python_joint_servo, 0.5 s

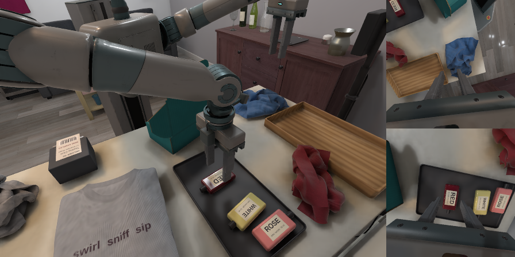R joints 116 33 -124 98 -70 69 -16, 629 -210 66, 0 0 -100, 94 -33 0, 62. L joints 115 38 -92 92 -70 102 -67, 610 224 261, 0 0 -100, -83 55 0, 40. Torso joints 576. Base. Camera 815 -519 504, -51 59 -62, 79 60 -7
right.servo_j([2.019, 0.577, -2.167, 1.703, -1.225, 1.207, -0.288])
right.gripper.move(0.062)
left.servo_j([2.001, 0.663, -1.606, 1.607, -1.223, 1.782, -1.178])
left.gripper.move(0.040)
torso.move(0.576)
base.move(0.000, 0.000, 0.000)

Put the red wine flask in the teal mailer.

right.servo_j([1.952, 0.580, -2.188, 1.714, -1.288, 1.147, -0.263])
